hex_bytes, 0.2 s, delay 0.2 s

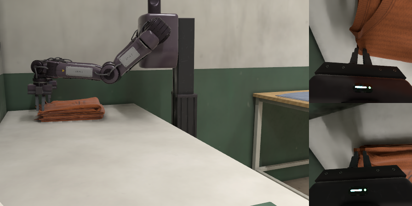R -629 273 1712, -5 100 -1, 97 5 24, 14. L -577 272 1475, -5 100 -1, 97 5 24, 14. Base. Camera 341, 0 16 99, 100 0 0

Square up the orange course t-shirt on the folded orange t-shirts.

8097E47F483C7F2801D1A7FD7E27F681F7EA802D1C800800800
